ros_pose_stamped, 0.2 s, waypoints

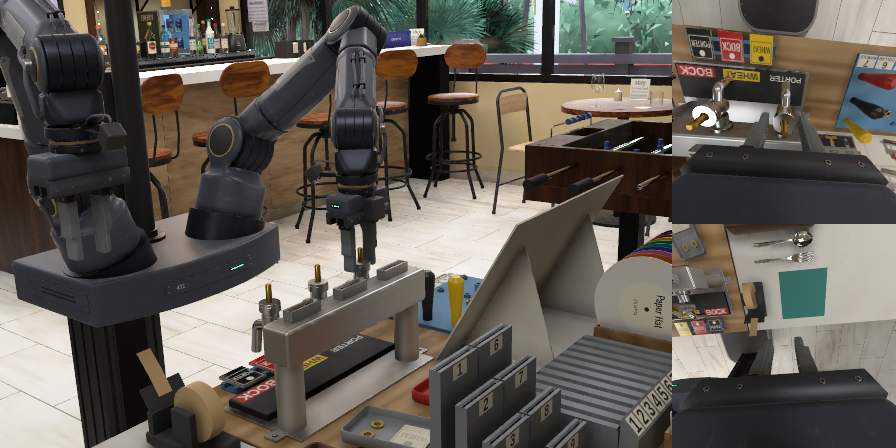R 430 -412 312, 0 0 -100, 0 -100 0, 30. L 476 68 172, 0 0 -100, 0 100 0, 42. Base. Camera 1292 -952 579, -63 74 -25, 77 64 -4
right_pose: {position: {x: 0.4305, y: -0.4120, z: 0.3115}, orientation: {x: 1.000, y: 0.001, z: -0.001, w: 0.001}}
right_gripper: {position: 0.0296}
left_pose: {position: {x: 0.4756, y: 0.0676, z: 0.1717}, orientation: {x: -0.001, y: -1.000, z: 0.001, w: 0.001}}
left_gripper: {position: 0.0418}
base: {forward: 0.0000, left: 0.0000, turn_left: 0.000}

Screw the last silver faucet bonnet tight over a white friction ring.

right_pose: {position: {x: 0.4306, y: -0.4119, z: 0.3115}, orientation: {x: 1.000, y: 0.001, z: -0.001, w: 0.002}}
left_pose: {position: {x: 0.4757, y: 0.0674, z: 0.1720}, orientation: {x: 0.155, y: -0.988, z: 0.001, w: 0.001}}
